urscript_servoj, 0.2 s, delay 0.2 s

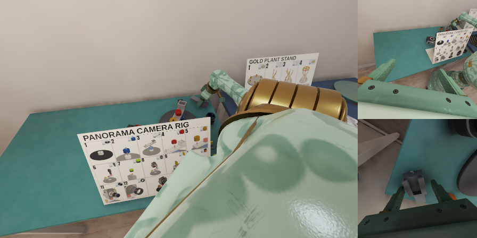R joints -5 49 24 69 80 -79 -8, 343 -658 27, 33 -3 -94, 5 100 -1, 69. L joints 69 67 -41 93 -91 98 -79, 490 311 411, 23 -73 -65, -96 -29 -2, 110. Torso joints 389. Base. Head -54 50. Camera 94 -62 621, 37 -52 -77, -81 -58 0
servoj([-0.0864, 0.8548, 0.4144, 1.2007, 1.4040, -1.3861, -0.1444]) # right
rq_move(95) # right
servoj([1.2058, 1.1760, -0.7216, 1.6224, -1.5939, 1.7131, -1.3737]) # left
rq_move(0) # left
set_torso([0.389])
set_base([0.000, 0.000, 0.0000])
set_head([-0.9482, 0.8813])

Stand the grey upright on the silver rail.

servoj([-0.2356, 0.7029, 0.6390, 1.2873, 1.4715, -1.1560, -0.4415]) # right
set_base([0.000, 0.000, -0.0002])
